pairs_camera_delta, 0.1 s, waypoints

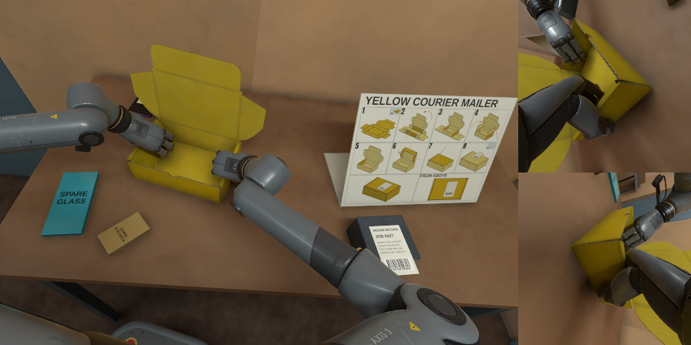R -74 -7 780, 6 -1 100, -96 -26 5, 5, tips 16 37 123, 25 58 124, 6 58 123, -14 59 121. L -294 -69 793, -16 14 98, -95 -30 -11, 34, tips 17 -22 123, 26 -75 125, 6 -71 125, -14 -68 121. Base. Camera 654, 11 -59 -80

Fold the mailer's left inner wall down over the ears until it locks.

R: position x=+1 y=+2 z=+2 rotation rx=+0.4 ry=+0.6 rz=-0.1 grip=-5 thumb thumb_x=+2 thumb_y=+9 thumb_z=-2 index index_x=+0 index_y=-2 index_z=-1 middle middle_x=+0 middle_y=-4 middle_z=-1 ring ring_x=+0 ring_y=-2 ring_z=-1 | L: position x=-2 y=-2 z=-1 rotation rx=-0.1 ry=+0.0 rz=+0.1 grip=-11 thumb thumb_x=+1 thumb_y=-9 thumb_z=-1 index index_x=+0 index_y=+6 index_z=-1 middle middle_x=+0 middle_y=+2 middle_z=-1 ring ring_x=+0 ring_y=+1 ring_z=+0 | base forward=+0 left=+0 turn_left=+0.0
